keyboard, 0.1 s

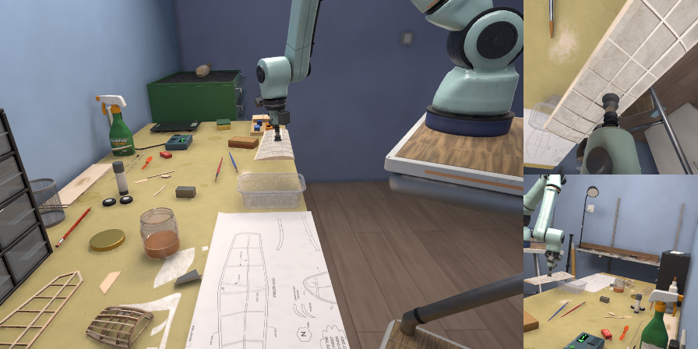R 41 289 933, 6 100 -1, 69 -4 72, 0. Camera 398, -1 39 92, 100 3 0

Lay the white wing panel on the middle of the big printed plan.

> a2 r5 s23
